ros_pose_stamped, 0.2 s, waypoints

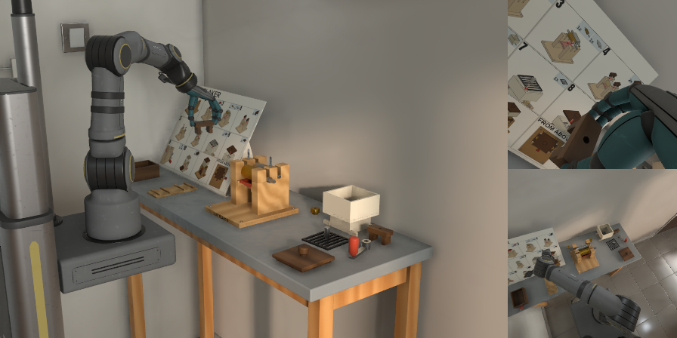R 432 202 214, 0 0 -100, 99 -14 0, 53, tips 13 5 105, 18 71 105, 3 71 105. Base. Camera -492 -1412 610, 54 79 -28, 83 -56 -1
pose: {position: {x: 0.4318, y: 0.2017, z: 0.2140}, orientation: {x: 0.755, y: 0.656, z: -0.002, w: 0.001}}
gripper: {position: 0.0533}
thumb: {thumb_x: 0.0129, thumb_y: 0.0052, thumb_z: 0.1045}
index: {index_x: 0.0182, index_y: 0.0708, index_z: 0.1051}
middle: {middle_x: 0.0033, middle_y: 0.0715, middle_z: 0.1052}
base: {forward: 0.0000, left: 0.0000, turn_left: 0.000}

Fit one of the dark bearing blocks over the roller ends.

pose: {position: {x: 0.4420, y: 0.1561, z: 0.2280}, orientation: {x: 0.740, y: 0.672, z: -0.007, w: 0.003}}
gripper: {position: 0.0386}
thumb: {thumb_x: 0.0137, thumb_y: 0.0193, thumb_z: 0.1037}
index: {index_x: 0.0179, index_y: 0.0614, index_z: 0.1044}
middle: {middle_x: 0.0036, middle_y: 0.0675, middle_z: 0.1045}
base: {forward: 0.0001, left: -0.0001, turn_left: 0.000}
